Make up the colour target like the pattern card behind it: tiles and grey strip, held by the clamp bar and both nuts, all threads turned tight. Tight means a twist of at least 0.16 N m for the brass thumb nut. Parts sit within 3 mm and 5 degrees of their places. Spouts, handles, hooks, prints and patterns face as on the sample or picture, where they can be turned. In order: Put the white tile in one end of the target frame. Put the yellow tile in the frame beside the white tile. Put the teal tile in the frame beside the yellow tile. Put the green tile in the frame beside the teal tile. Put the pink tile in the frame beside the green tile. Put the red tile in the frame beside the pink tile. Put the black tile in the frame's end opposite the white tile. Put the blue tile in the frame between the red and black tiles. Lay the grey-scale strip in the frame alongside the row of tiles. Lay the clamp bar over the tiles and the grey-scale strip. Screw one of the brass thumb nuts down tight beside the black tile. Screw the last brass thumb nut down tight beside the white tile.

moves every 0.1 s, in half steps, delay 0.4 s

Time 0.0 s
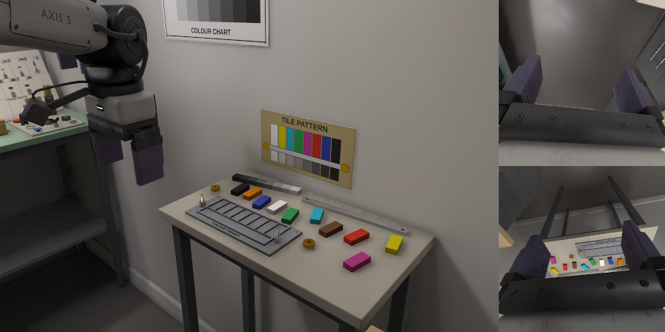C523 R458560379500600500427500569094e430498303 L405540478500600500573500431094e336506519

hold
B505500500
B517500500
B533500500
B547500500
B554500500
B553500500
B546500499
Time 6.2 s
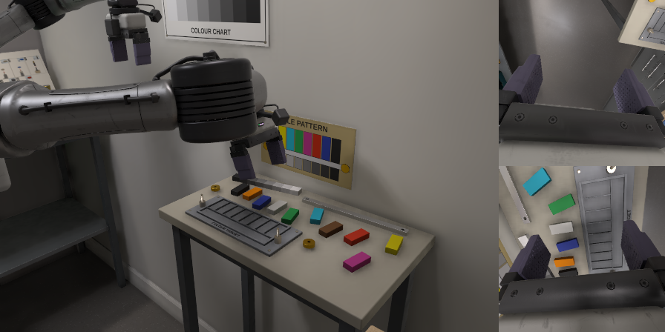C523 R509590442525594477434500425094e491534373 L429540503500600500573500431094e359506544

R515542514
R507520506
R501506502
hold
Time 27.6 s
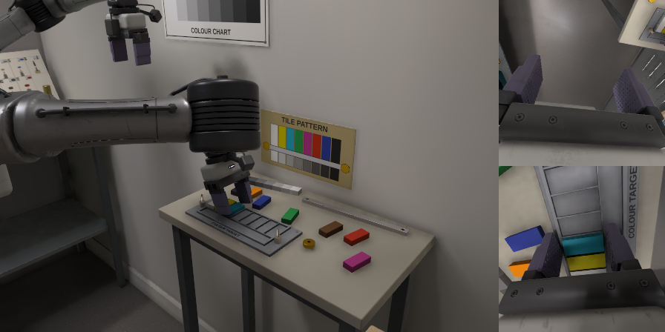C523 R493613447525594477431500427059e493542382 L429540503500600500573500431094e359508543

R592502486500478500500e498498485
R590508487500478500500e499500489
R572514491500482498500e500506494
R543522494500490498500e501506504
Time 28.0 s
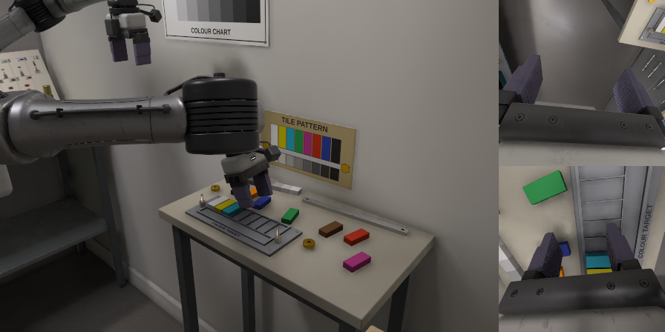C523 R507609445527594480440500420059e492540377 L429540503500600500573500431094e359508543

R517520496e501506504
R504508499500498500500
R502502500
hold
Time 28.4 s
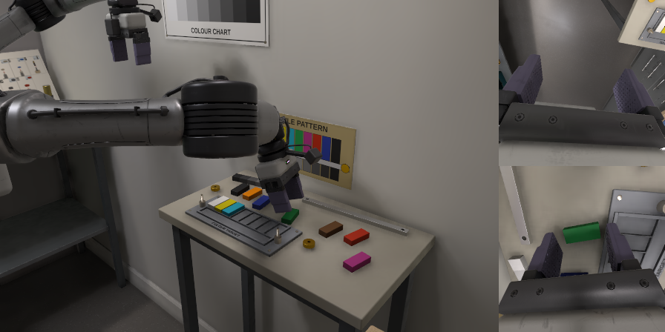C523 R524611442530594484452500412059e492541375 L429540503500600500573500431094e359507543

hold
R498508500
R500514500
R500514502
R500510502
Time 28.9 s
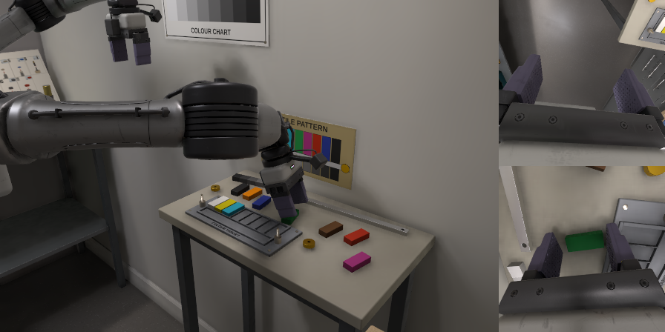C523 R525613442530594484453500412059e492542375 L429540503500600500573500431094e359507543

hold
hold
R500500500500500500481
hold
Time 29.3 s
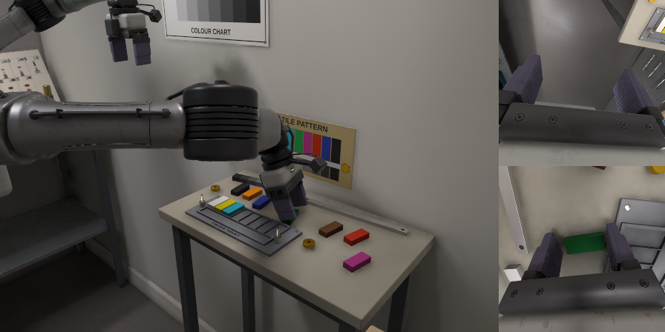C523 R525615442530594484453500412059e492543376 L429540503500600500573500431094e359507543

hold
hold
hold
hold
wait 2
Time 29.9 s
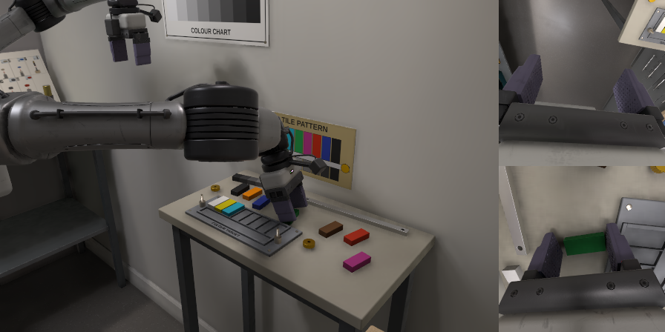C523 R525616442530594484453500412058e492543376 L429540503500600500573500431094e359507543

R498484500
R494468499500502500500
R469466499500508500500
R440472500500516500500
R421484501500522500500
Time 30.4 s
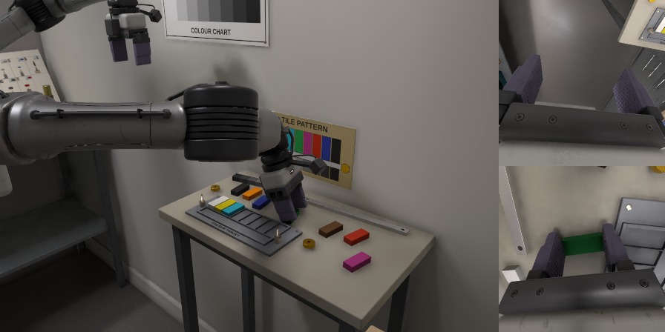C523 R525616442530594484453500412051e492543376 L429540503500600500573500431094e359507543

R415496502500524500500
R417504502500524500500e501496511
R423508502500522502500
R448514502500514502500
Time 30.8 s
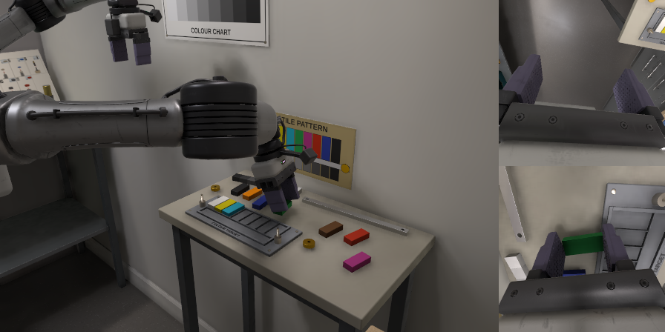C523 R518609442529594482448500415051e492541374 L429540503500600500573500431094e359507543

R473516500498508500500
R488512499
hold
hold
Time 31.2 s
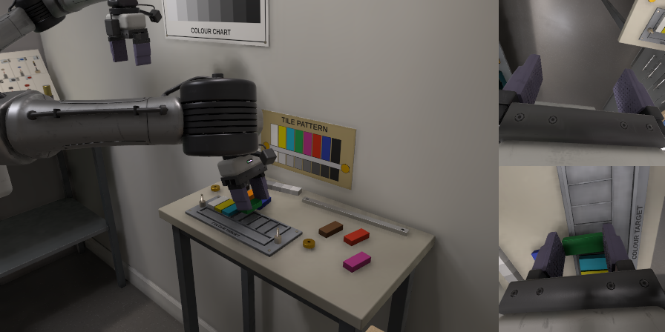C523 R501609443526594478434500425051e492540375 L429540503500600500573500431094e359508543

hold
hold
hold
R502498500
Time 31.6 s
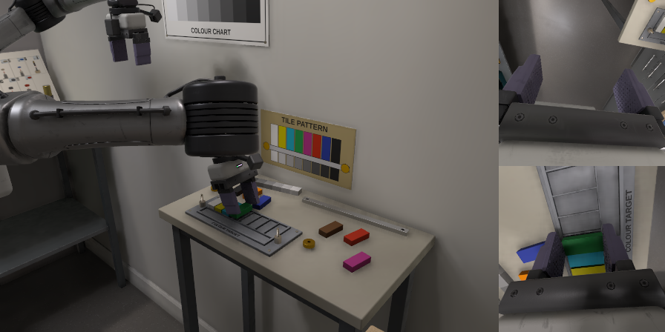C523 R497612442525594476431500427051e492541377 L429540503500600500573500431094e359508543

hold
R502500500
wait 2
R500504500
R500508500
R498512500
R500510500
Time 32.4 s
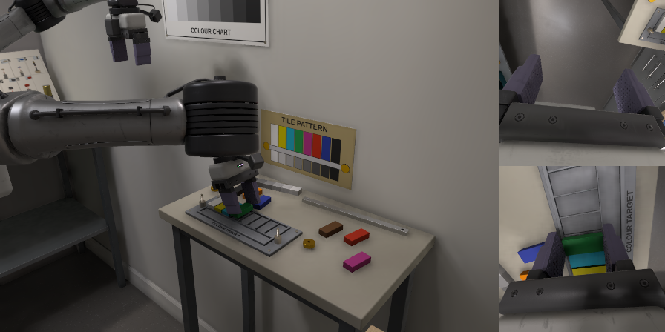C523 R497612443525594476431500427051e492541377 L429540503500600500573500431094e359508543

R500508498
hold
hold
R500500500
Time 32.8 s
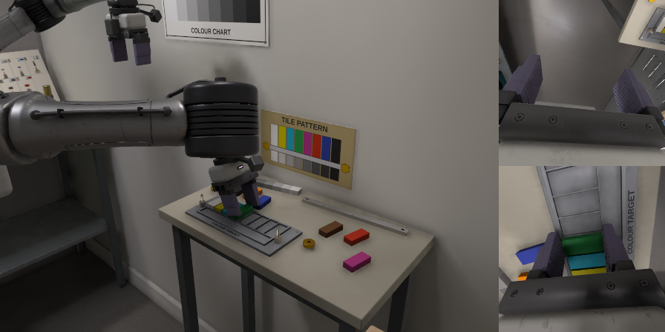C523 R497613443525594476431500427051e492542377 L429540503500600500573500431094e359508543

hold
hold
hold
R500500500500500500510
R500500500500500500509
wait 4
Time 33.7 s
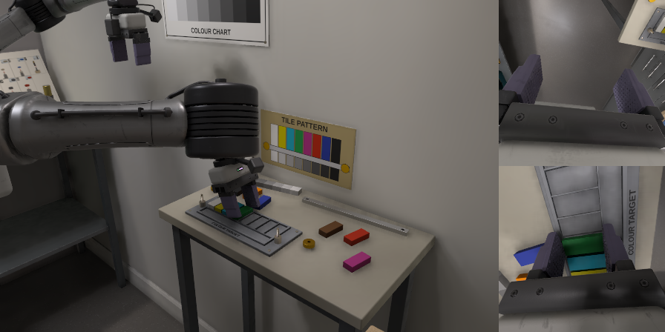C523 R497614443525594476431500427051e492542377 L429540503500600500573500431094e359508543

R500492500
R500474498
R508456492502502500500
R529450476502504500500
R549458459500506500500
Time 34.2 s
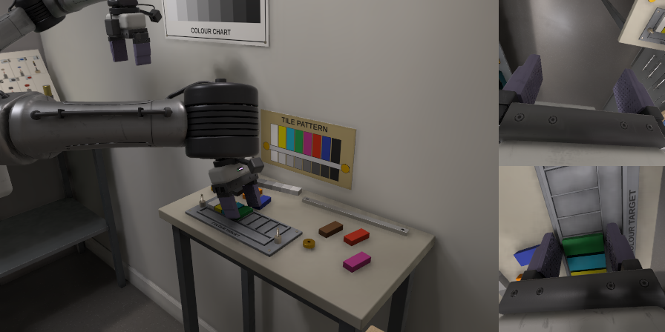C523 R497614443525594476431500427060e492542377 L429540503500600500573500431094e359508543

R565476444500506500500
R576492436500508500500
R578500433500508500500e486500455
R580500435500510500500e487502460
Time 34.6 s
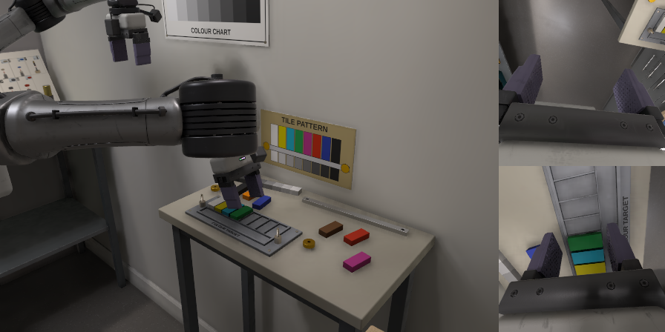C523 R500606440525594477430500428060e491540373 L429540503500600500573500431094e359508543

R580500435500510500500e489506468
R578502433498508500500
R578500433498508500500
R578498435500508500500
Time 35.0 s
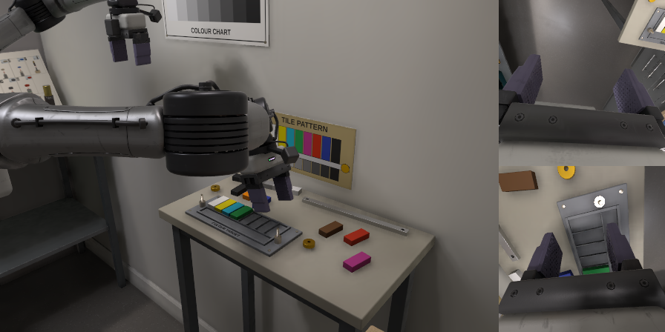C523 R515603427523594475426500432060e488540361 L429540503500600500573500431094e359508543

R580500435500508498500
R573510440500508498500
R560530451500508500500
R541544469
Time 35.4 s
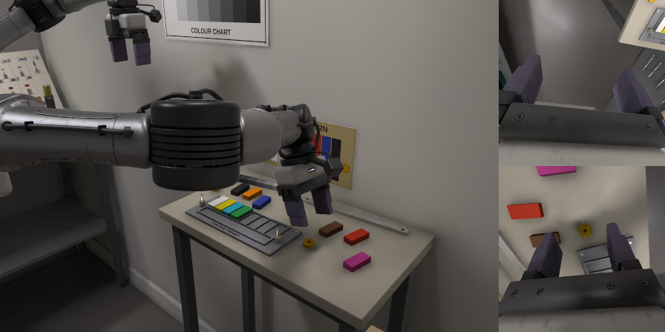C523 R533603413521594473422499437060e486541355 L429540503500600500573500431094e359507543

R520544486e506506516
R505534497
R500516502
hold
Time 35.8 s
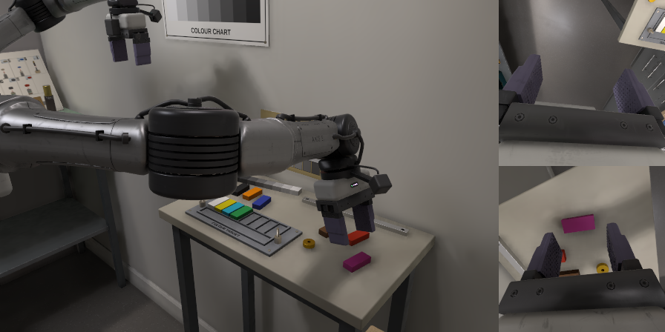C523 R548606400519594472418500443060e486543354 L429540502500600500573500431094e359507543

hold
hold
hold
R500504500
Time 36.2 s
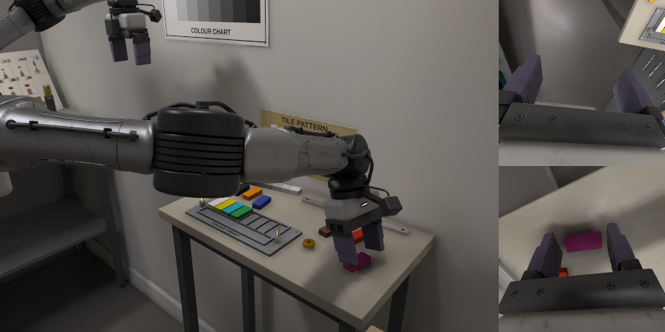C523 R551613398519594472418500443060e487544356 L429540503500600500573500431094e359507543

R500508500
R500512502
R500514502
R500512500
R500508500
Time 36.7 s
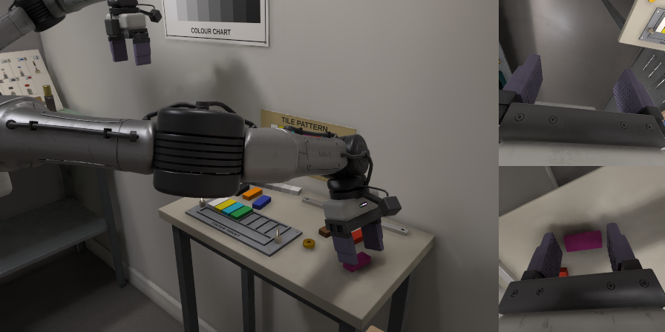C523 R551613398519594472418500443060e487545356 L429540503500600500573500431094e359507543

R500504500
hold
R500500500500500498481
hold
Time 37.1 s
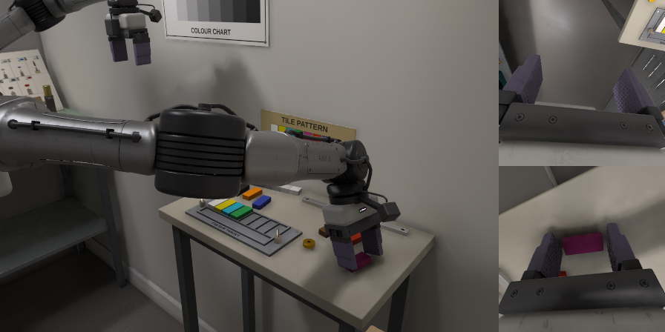C523 R551616398519594472418500443060e487545357 L429540503500600500573500431094e359507543

hold
hold
hold
hold
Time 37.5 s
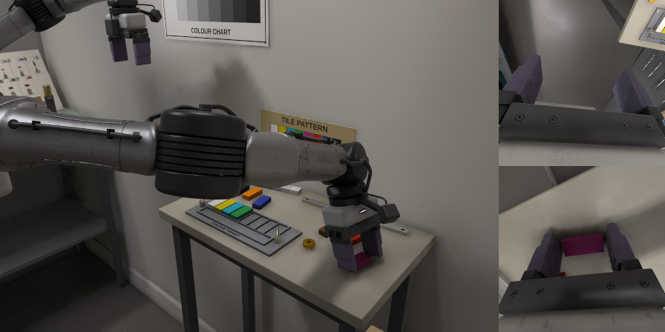C523 R551616398520594472418500443060e487546357 L429540503500600500573500431094e359507543

hold
hold
R500480500
R500456500
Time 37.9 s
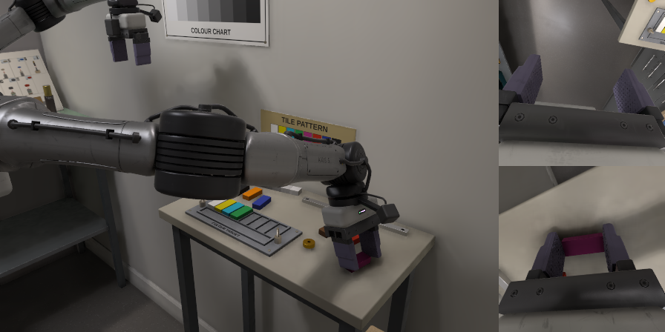C523 R551616398520594472418500443051e487546357 L429540503500600500573500431094e359507543

R492438506
R480434516500498502500
R456454536500494502500
R435478556500492500500e499490498
R422494563500492500500e501490504
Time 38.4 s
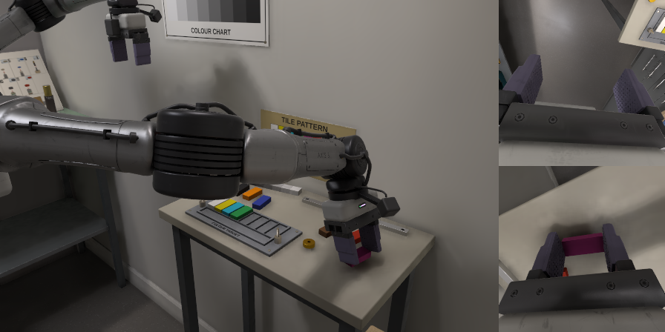C523 R551612398520594472418501442051e487544355 L429540503500600500573500431094e359507543

R420498565500492500500e504494509
R420500565500490500500e505494514
R420502565500490500500e509492523
R420502565500492502500e512494534
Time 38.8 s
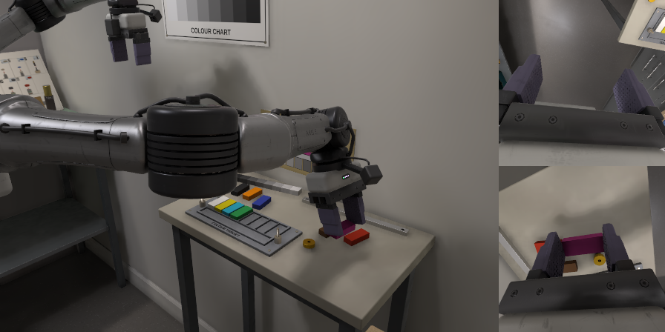C523 R542602406521594473420500439051e486542353 L429540503500600500573500431094e359507543

R422502565500490502500e513492538
R422504565500490500500e514492545
R422508563502492500500
R438526551502494500500
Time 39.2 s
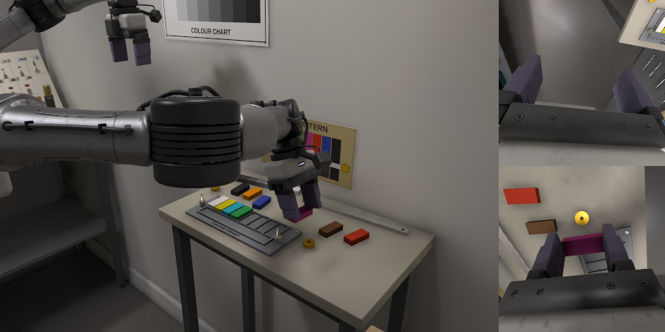C523 R524601419524594474425501434051e487540356 L429540503500600500573500431094e359508543

R458544535500494500500
R479548517
R495538505
R500522498
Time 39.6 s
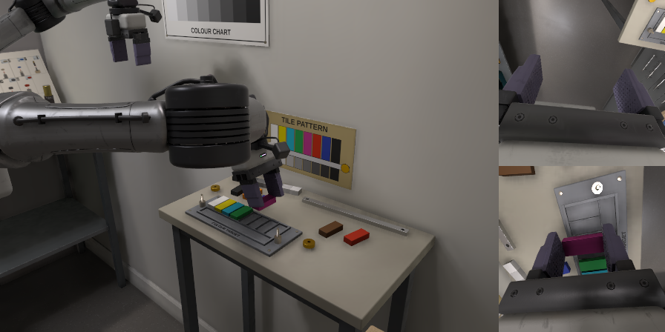C523 R507602433525594476429501429051e490539365 L429540503500600500573500431094e359508543

hold
hold
hold
R501504502
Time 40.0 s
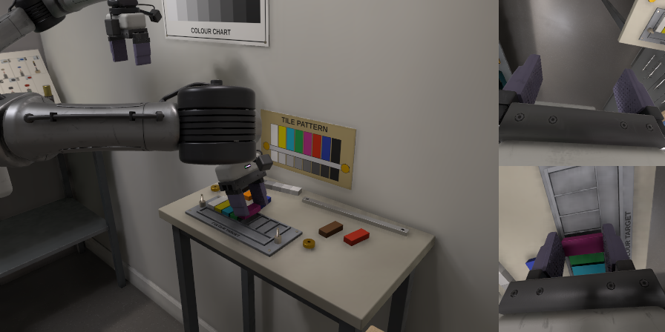C523 R502611438526594477431501427051e491542372 L429540503500600500573500431094e359508543

R501508502
R500512500
R500510500
R500506500
hold
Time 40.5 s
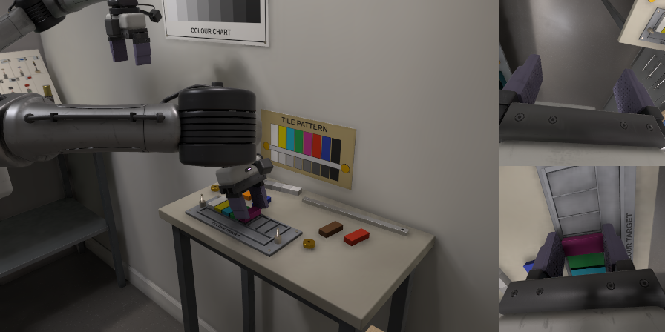C523 R502613438526594477431501427051e491542372 L429540503500600500573500431094e359508543

hold
R500502500500500500510
R500502500500500500508
hold
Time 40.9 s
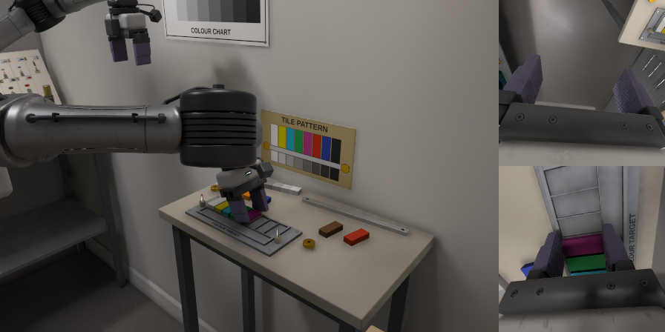C523 R502614438525594477431501427051e491543372 L429540503500600500573500431094e359508543

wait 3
R502490499
R507472496
R530464489500504500500
R563472479500508500500e495488478
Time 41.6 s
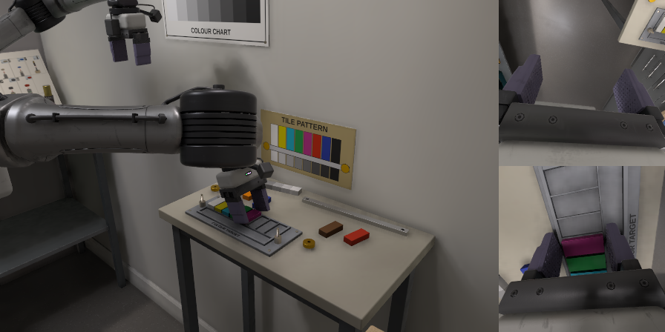C523 R502615438525594477431501427059e491543372 L429540503500600500573500431094e359508543

R586486468500512502500e495494478
R596494464500512502500e497500487
R596500464500512500500e499502496
R595500466500512498500e501500504
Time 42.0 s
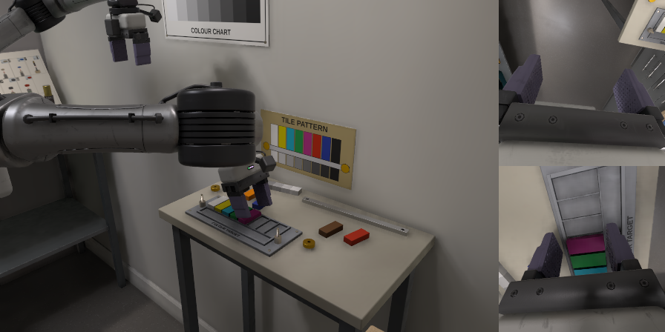C523 R504610437525594477430501428059e491542370 L429540503500600500573500431094e359508543

R595500466500512498500
R595498466500512500500
R595502466500512500500
R590508469500512498500
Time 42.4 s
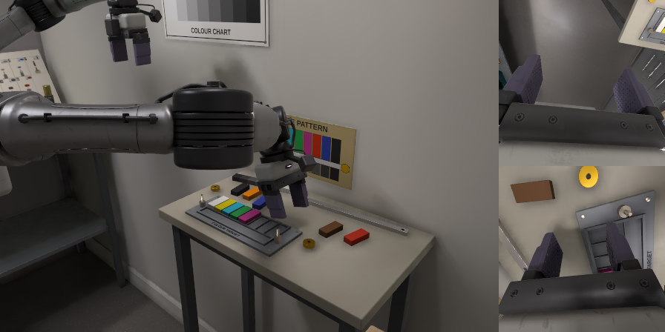C523 R527608429522594474423500436059e490541367 L429540503500600500573500431094e359508543

R570518476499510498500
R543526486
R519524497
R506512500500500500500
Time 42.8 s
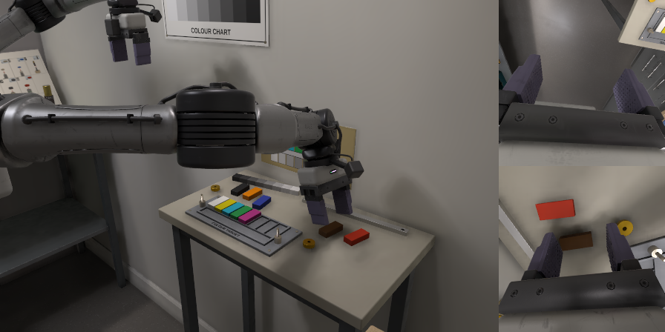C523 R545608422519594472418500442059e491542370 L429540503500600500573500431094e359508543

hold
hold
hold
hold
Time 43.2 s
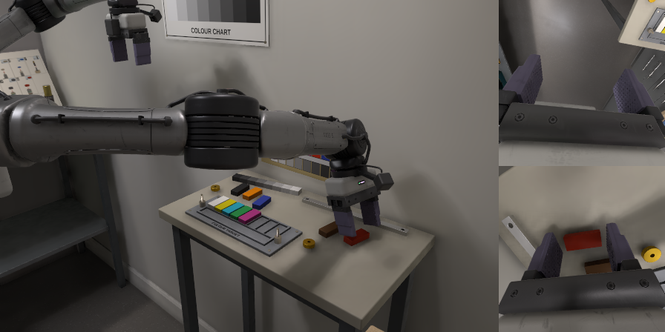C523 R556613418518594471416500446059e492546376 L429540503500600500573500431094e359508543

R500510500
R500518500
R498518500500498500500
R498510501
R500504500
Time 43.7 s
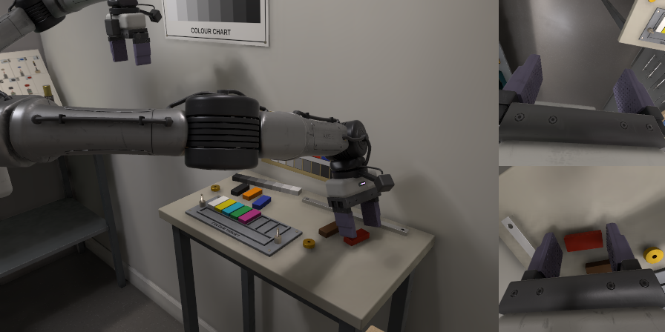C523 R556613418518594471416500446059e492546376 L429540503500600500573500431094e359508543

hold
hold
R500500500500500500481
hold
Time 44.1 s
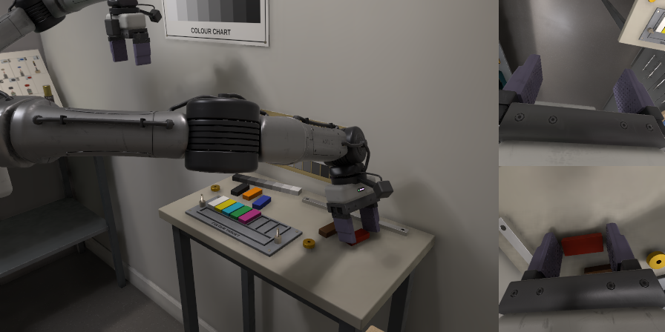C523 R556616418519594471416500445059e492547377 L429540503500600500573500431094e359508543

hold
hold
hold
hold
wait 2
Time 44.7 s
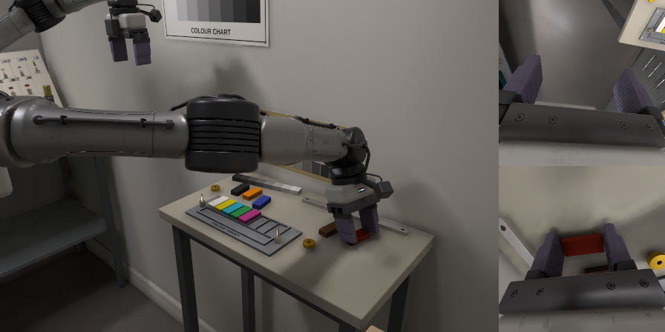C523 R556616418519594471416500445052e492547377 L429540503500600500573500431094e359508543

R500480502e500486498
R493460502e498476491
R471454509500496500500e494472474
R442462517500492500500
R420476523500490500500
R409492527500488502500
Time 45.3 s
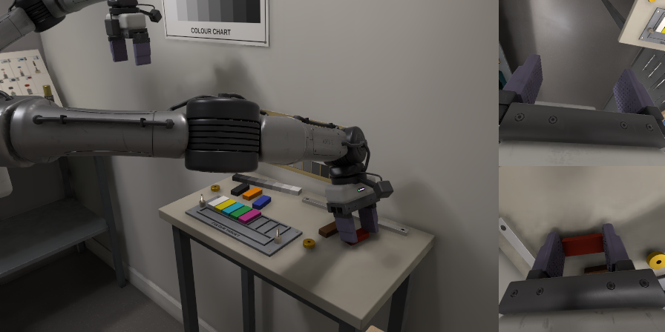C523 R556615419519594471416500445051e492546377 L429540503500600500573500431094e359507543

R404500530500488502500
R404500530500488500500
R404502530500488500500e497492489
R406504528500488502500
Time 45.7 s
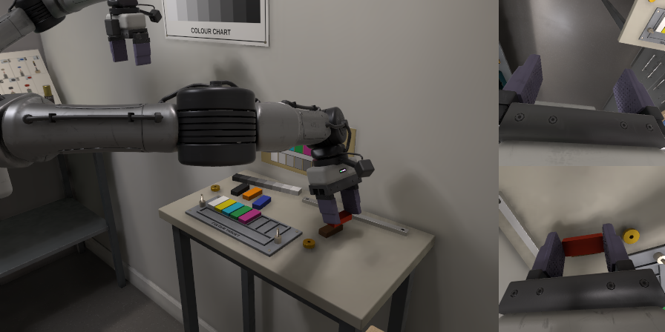C523 R545607422521594472419501441051e491541370 L429540503500600500573500431094e359508543

R410508529500488502500
R417518527500488502500
R444526517500492500500
R473528508
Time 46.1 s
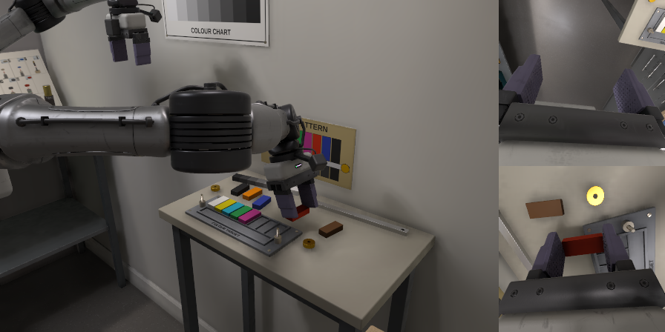C523 R524607428524594474425501434051e490541365 L429540503500600500573500431094e359508543

R491518502
hold
hold
hold
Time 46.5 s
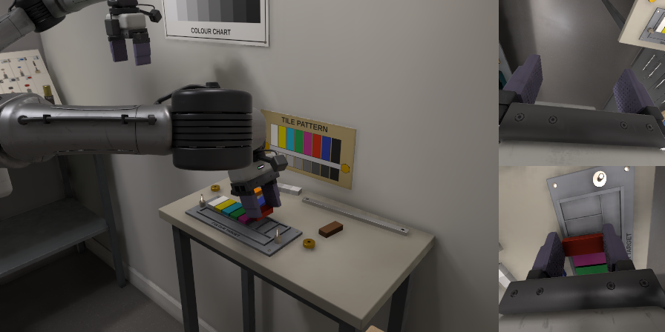C523 R507610433525594476431500428051e490542367 L429540503500600500573500431094e359508543

R500506500
R500510500500498500500
R500512500
R500510500
R500506500
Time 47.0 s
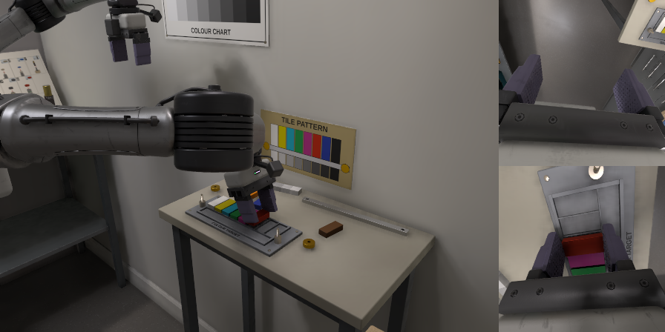C523 R506612434525594476431500428051e490542367 L429540503500600500573500431094e359508543

R500502500
hold
hold
R500502500500500500510
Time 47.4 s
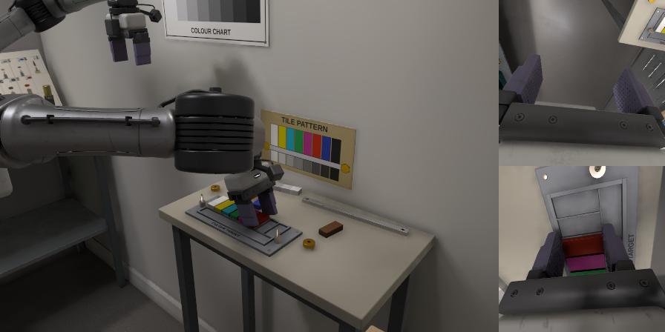C523 R506614434525594476431500427051e491543368 L429540503500600500573500431094e359508543

R500502500500500500508
hold
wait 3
R500490502
R498474508
